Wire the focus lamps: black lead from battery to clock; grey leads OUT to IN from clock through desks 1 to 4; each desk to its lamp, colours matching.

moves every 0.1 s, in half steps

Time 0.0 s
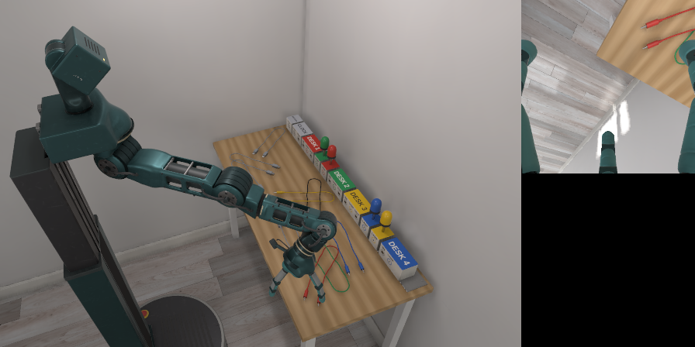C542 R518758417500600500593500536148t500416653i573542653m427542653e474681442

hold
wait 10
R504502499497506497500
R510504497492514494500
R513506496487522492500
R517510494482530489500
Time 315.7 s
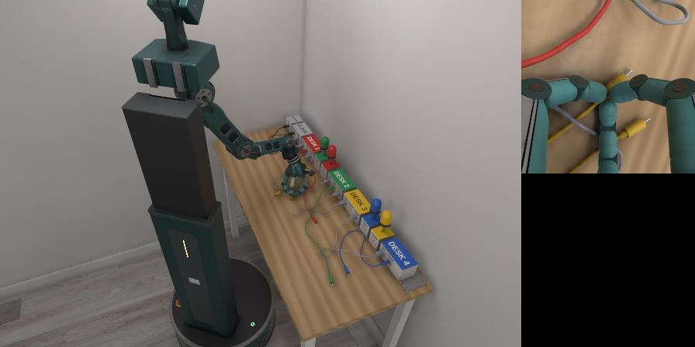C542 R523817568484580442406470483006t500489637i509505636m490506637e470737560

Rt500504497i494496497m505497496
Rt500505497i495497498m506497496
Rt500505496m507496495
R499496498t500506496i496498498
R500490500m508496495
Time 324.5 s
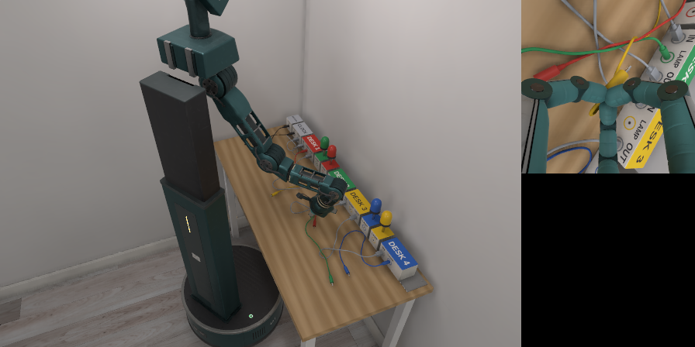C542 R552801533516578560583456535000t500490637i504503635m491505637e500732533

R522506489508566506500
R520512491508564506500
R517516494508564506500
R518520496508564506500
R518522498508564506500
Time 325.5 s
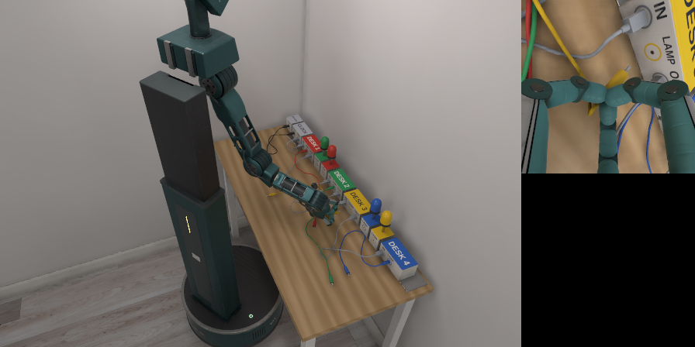C542 R563809530560575527571466438000t500490637i504503635m491505637e487739536

R503506501503514501500
R502502499
hold
hold
hold
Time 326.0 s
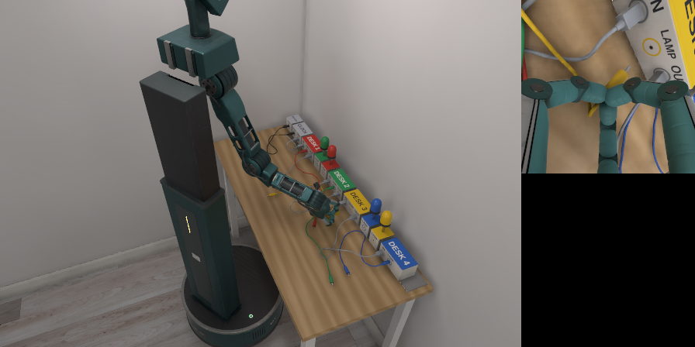C542 R564810530561576524567467433001t500490637i504503635m491505637e486740537

hold
hold
R500500500500502500500
hold
hold
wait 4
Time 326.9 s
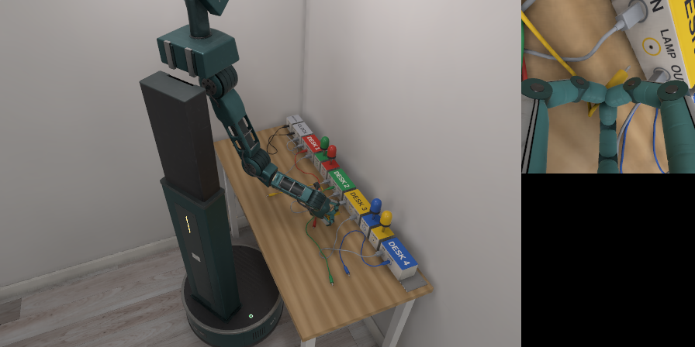C542 R564810530561576524566467433000t500490637i504503635m491505637e486740537

hold
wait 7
R510500505501502496500
R520500510503506491500
R530500514503506491500
R532500513502504493500
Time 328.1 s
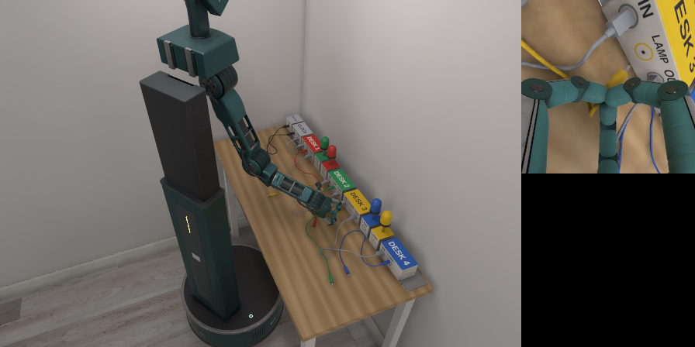C542 R567810532565572523563466430000t500490637i505503635m491505637e487740537

R531498511
R522500510
R517500507
R514500506
R512500505
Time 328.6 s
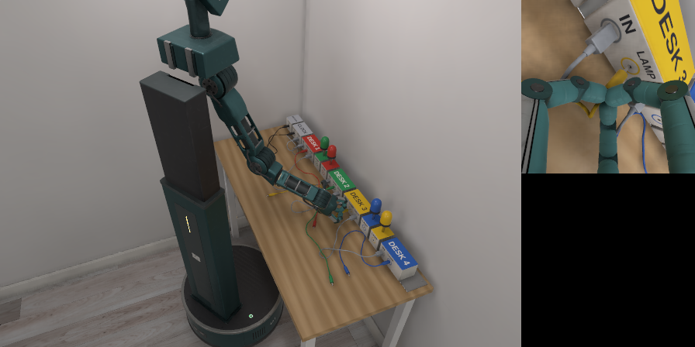C542 R573810534566571523562465430001t500490637i505503635m491505637e491738537

R512500505
Rt500519485i481489482m522487478
Rt500520482i479488478m524486474
Rt500522480i477487474m526485470
Rt500523479i476486473m527484469
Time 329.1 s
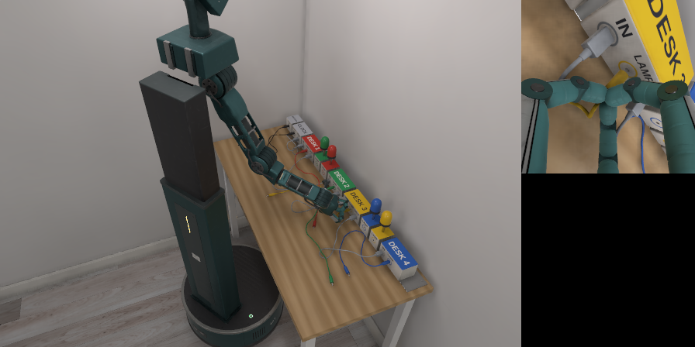C542 R575810535566571523562465430000t500490637i505503635m491505637e493737536

hold
hold
hold
Ri477487474
Rt500520483i480489479m524486475
hold
Rt500522481i478487476m526485472
Rt500523478i476486472m528484468
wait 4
R509498503
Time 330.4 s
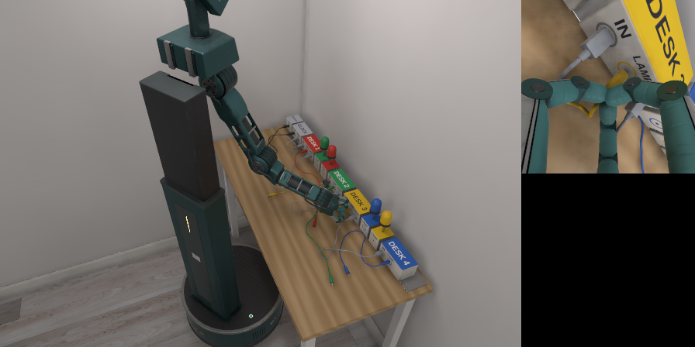C542 R575810535567571523562465430000t500490638i504503635m491505638e493737536

R516496505
R521492508
R528492510
R533492510
R535492512
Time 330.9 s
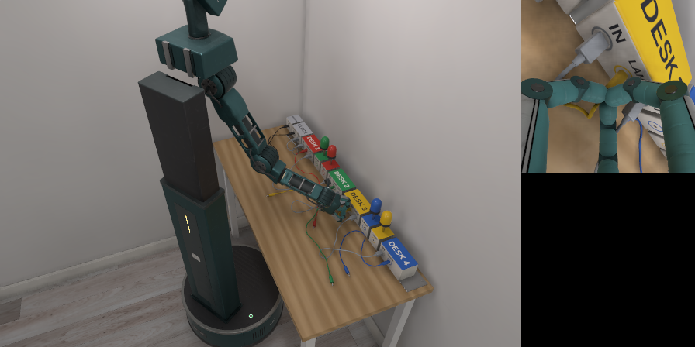C542 R576809535565572523562466429000t500490637i504503635m491505638e495736536

R533490510
R531490511i476486473
R524494509
R516496505
R509500503
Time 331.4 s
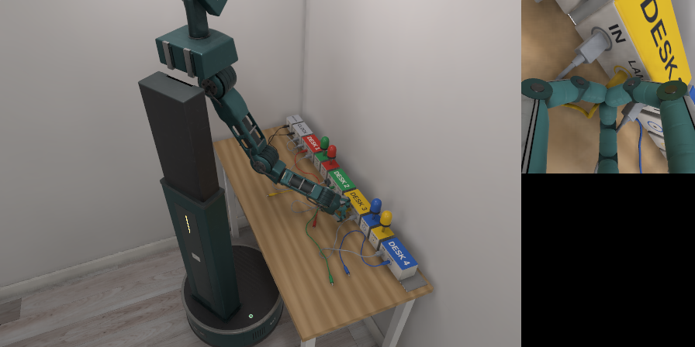C542 R576809535566572523562465430000t500490637i504503635m491505638e495736536

R503502501
R501502502
R502502499
R503500501500500500500
hold
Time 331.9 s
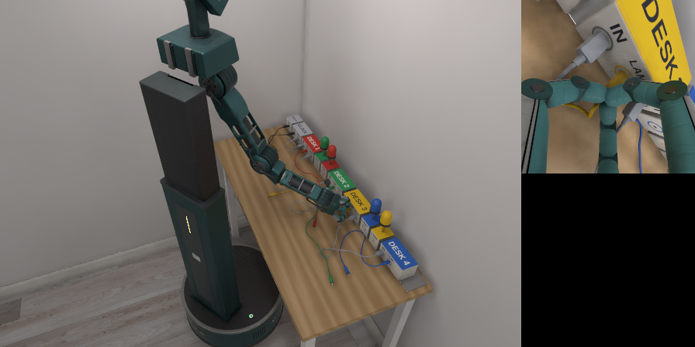C542 R576809535567571523562465430000t500490637i504503635m491505638e494736536

R501500502
Rt500523479m527484468
Rt500517484i483490481m522487477
Rt500505494i496498495m508495491
Rt500496498i507504501m498501498
Rt500495499i508505502m496502499
Rt500494500m495503499
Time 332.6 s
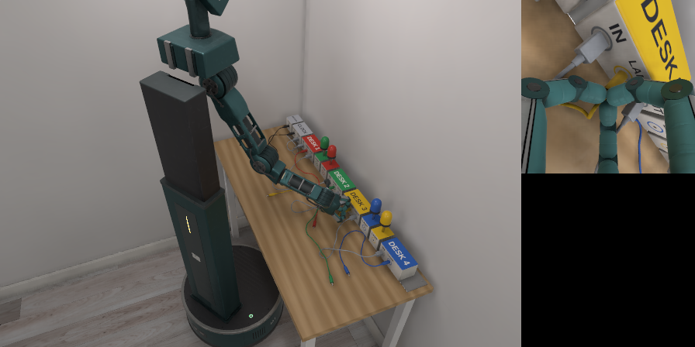C542 R576810535567571523562465430006t500488635i508505635m490506636e494736536

hold
Rm499501500
Rt500496501i503502500m498501501
R498496501t500492501i505503500m496502501
R498490501i505503500
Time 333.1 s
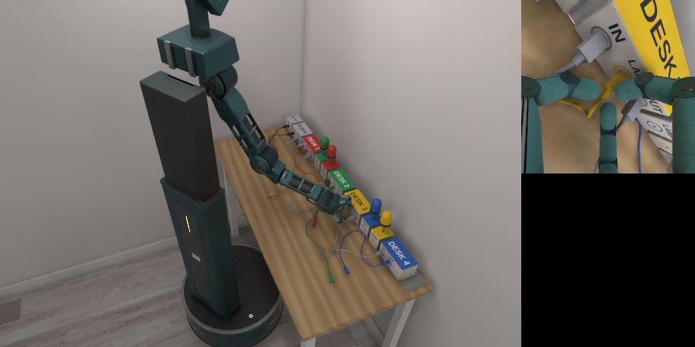C542 R576809535567571523562465430018t500481636i514508636m485508636e494737536

R493480498t500493500
R489472497500498500500
R487474500498488501500t500499500
R489480504498474501500t500503500
R484484509496458501500t500504500
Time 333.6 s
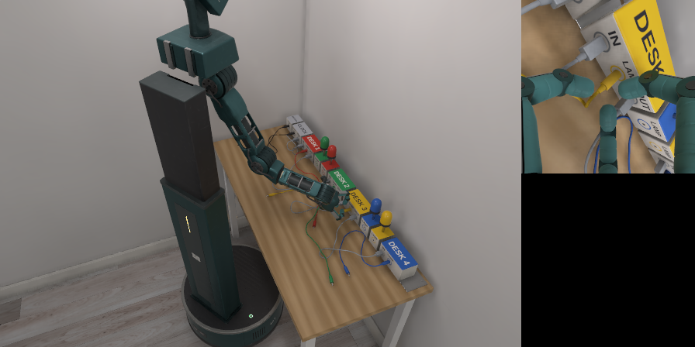C542 R573803536563572530570464438026t500477637i518510637m483510637e492737537

R482484514494448502500t500504500
R477484520494442500500
R474484525494440500500
R473488528493440498500
R474492530493438498500
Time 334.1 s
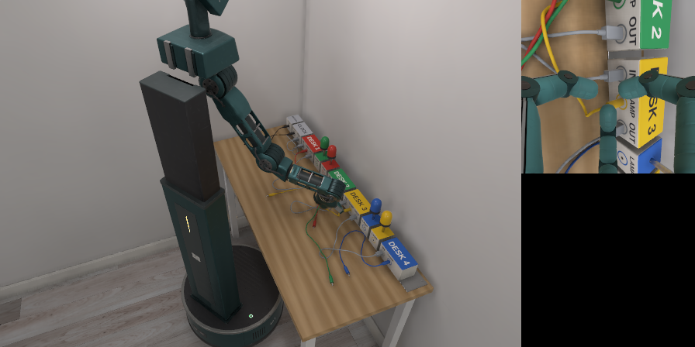C542 R567800542544574552590461479024t500480637i518510637m483510637e500733535

R474494531493438498500
R474496536492438496500
R472500536494438496500
R472502536494440496500
R474502536495446497500
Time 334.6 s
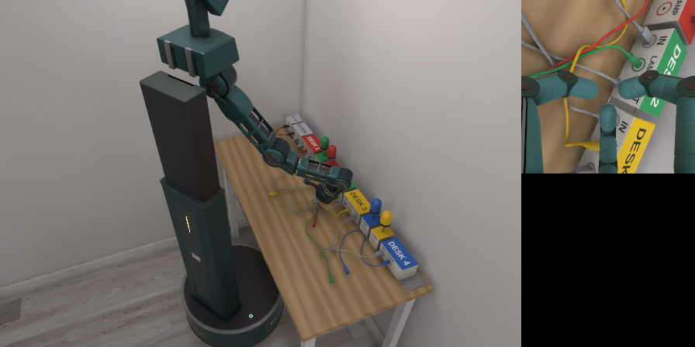C542 R559799551513576564585459532024t500480637i518510637m483510637e506730539

R475504533495454497500
R481502525496464499500
R487502517496472499500
R494500508497484499500
hold
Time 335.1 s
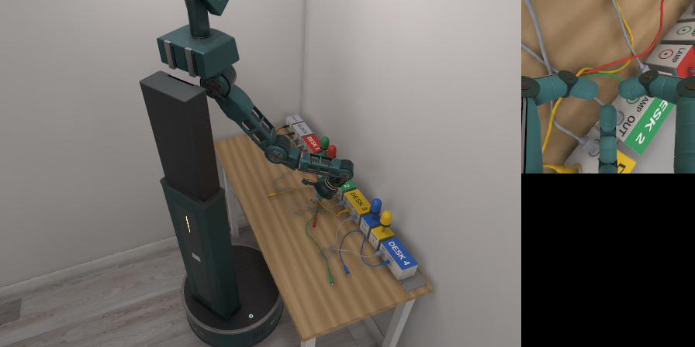C542 R554800556495578562571459557024t500480637i518510637m483510637e507730544

hold
hold
B495500505
B483500517
R498500501 B467499531
B454499538
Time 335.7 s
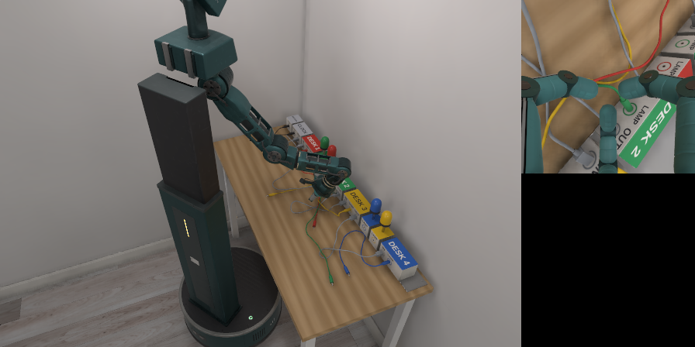C542 R550801559491579561567460562024t500480637i518510637m483510637e503730542

R492496494 B450499539
B455500537
B468500526
B486501511
R509504508
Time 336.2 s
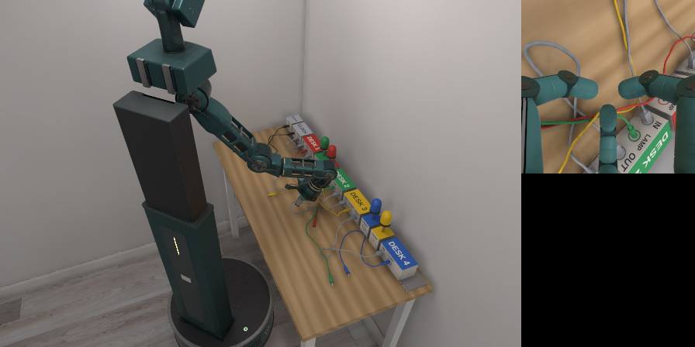C542 R534800553484578561560459569024t500480637i518510637m483510637e491730533

hold
hold
hold
hold
hold
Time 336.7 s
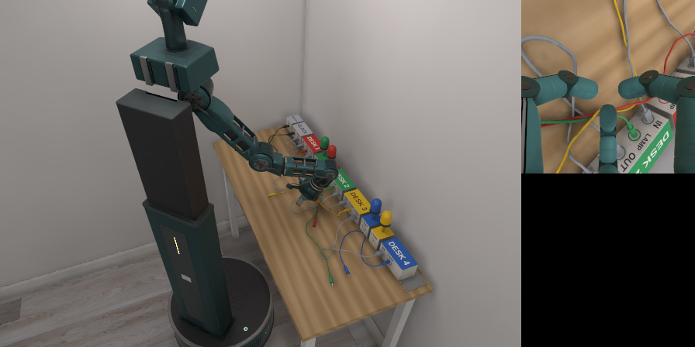C542 R535800554484578560560459569024t500480637i518510637m483510637e491730533

hold
R501502504
hold
hold
R493500504500490500500 B500500500
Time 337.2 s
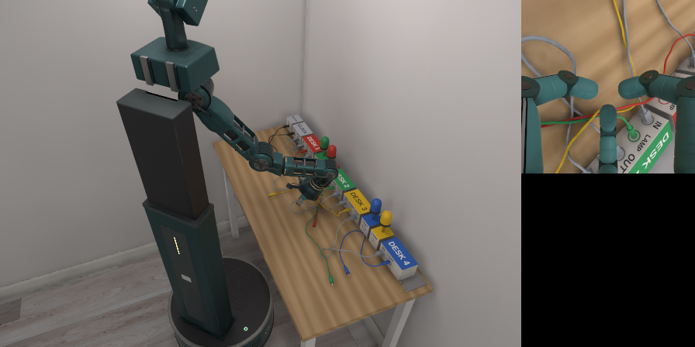C542 R535800554484578560560459569024t500480637i518510637m483510637e491730533

R487500513497480499500
R480500523496466499500
R474502530493456498500
R468502538493446498500
R461502542491440499500
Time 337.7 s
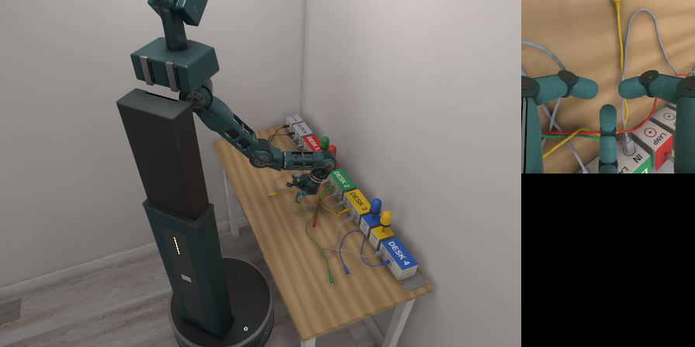C542 R529800560467581549534462586024t500480637i518510637m483510637e490731540

R460500546492436501500
R460502546492436501500
R462502546492434501500
R462504544492434501500
R463504541494436500500
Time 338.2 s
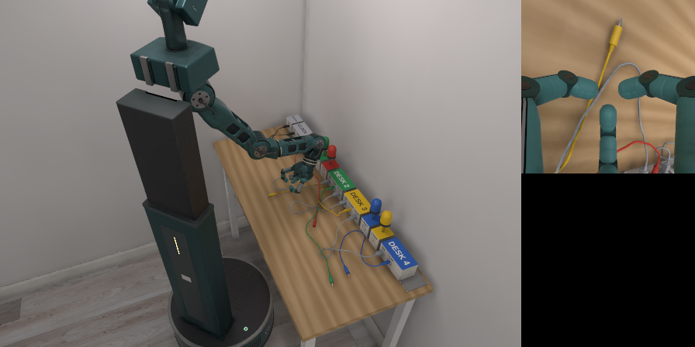C542 R519801571447583516479469593024t500480637i518510637m483510637e486731553

R462504538494438502500
R467504529494442502500
R474506523497450503500
R480506517499462503500
R484504509499472503500
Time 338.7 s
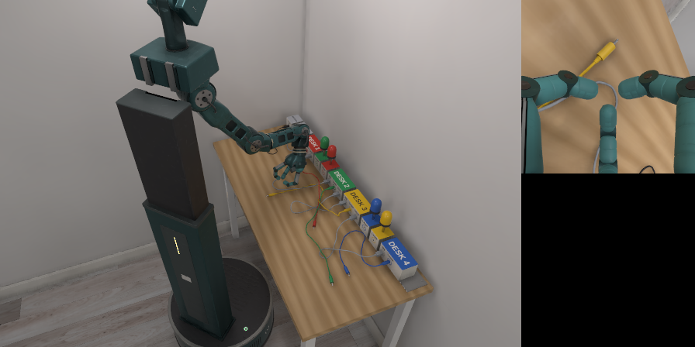C542 R511802577445582486439471574024t500480637i518510637m483510637e480732562

R493502504
R498502501500496500500
hold
hold
R489508491
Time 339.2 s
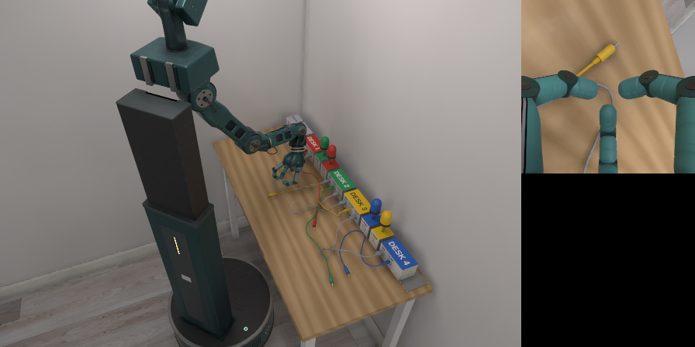C542 R510803578446582482434472570024t500480637i518510637m483510637e478733562

R477518482501502502500
R470532474499502504500
R470540474500502506500
R476546478
R484544484499500503500
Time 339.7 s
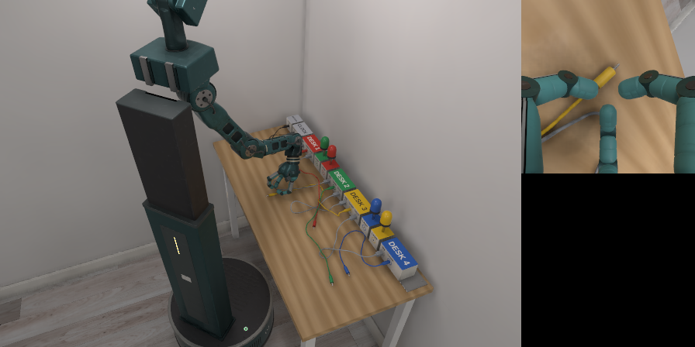C542 R503811572443580483436469570024t500480637i518510637m483510637e475736559

R491536490
R494526496
R497518499
R500512500
hold
